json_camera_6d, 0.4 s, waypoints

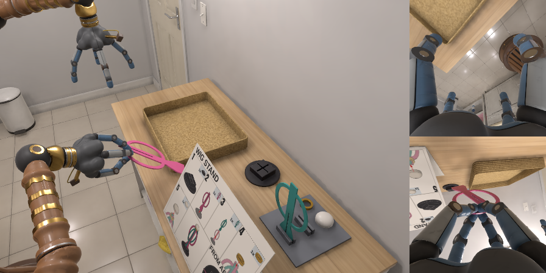R -261 57 988, 67 -1 74, -8 -100 6, 3, tips 0 -11 178, 10 -1 178, -1 12 177, -11 2 178. L -393 -253 1155, 4 77 63, 44 55 -70, 195, tips 0 110 179, 110 0 179, 0 -110 179, -110 0 179. Base. Camera 1672, -4 -77 -63
{"right": {"position": [-0.261, 0.057, 0.988], "rotation": [-0.737, 0.096, 0.669, -0.078, -0.995, 0.057], "gripper": 0.003, "thumb": [0.000, -0.011, 0.178], "index": [0.010, -0.001, 0.178], "middle": [-0.001, 0.012, 0.177], "ring": [-0.011, 0.002, 0.178]}, "left": {"position": [-0.393, -0.253, 1.155], "rotation": [0.896, -0.310, 0.319, 0.443, 0.555, -0.704], "gripper": 0.195, "thumb": [0.000, 0.110, 0.179], "index": [0.110, 0.000, 0.179], "middle": [0.000, -0.110, 0.179], "ring": [-0.110, 0.000, 0.179]}, "base": [0.000, 0.000, 0.000]}

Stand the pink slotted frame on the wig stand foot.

{"right": {"position": [-0.228, 0.014, 0.960], "rotation": [-0.942, -0.050, 0.333, 0.108, -0.982, 0.156], "gripper": 0.000, "thumb": [-0.001, 0.016, 0.157], "index": [-0.028, 0.003, 0.147], "middle": [0.002, -0.026, 0.145], "ring": [0.030, -0.006, 0.144]}, "left": {"position": [-0.393, -0.253, 1.155], "rotation": [0.896, -0.309, 0.320, 0.443, 0.554, -0.705], "gripper": 0.195, "thumb": [0.000, 0.110, 0.179], "index": [0.110, 0.000, 0.179], "middle": [0.000, -0.110, 0.179], "ring": [-0.110, 0.000, 0.179]}, "base": [0.000, 0.000, 0.000]}
